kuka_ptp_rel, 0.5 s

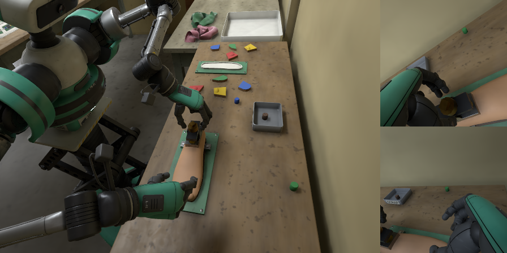R joints -2 76 13 116 -73 44 -150, 488 -250 144, 1 77 -64, 100 -1 0, 33, tips 15 14 124, 15 79 126, 6 44 74, -10 40 66, -21 40 59. L joints 117 17 -103 108 69 -83 102, 475 -44 117, -1 -1 -100, -99 -15 1, 42, tips 15 -18 124, 24 -75 126, 6 -75 125, -10 -40 66, -21 -40 59. Torso joints 223. Base. Camera 626 -513 595, -23 68 -70, 97 22 -11

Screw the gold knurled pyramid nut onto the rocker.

R: PTP_REL {A1 -0.30, A2 -0.05, A3 0.64, A4 0.25, A5 -0.16, A6 0.19, A7 0.30}
R: GRIP(32.9)
L: PTP_REL {A1 -6.08, A2 -17.97, A3 2.94, A4 -29.72, A5 17.79, A6 -27.79, A7 41.40}
L: GRIP(24.8)
L: SET_thumb({thumb_x 0.4, thumb_y -7.4, thumb_z -0.2})
L: SET_index({index_x 0.0, index_y 11.1, index_z 0.0})
L: SET_middle({middle_x 0.0, middle_y 9.9, middle_z 0.0})
SET_torso({t1 -1.1})
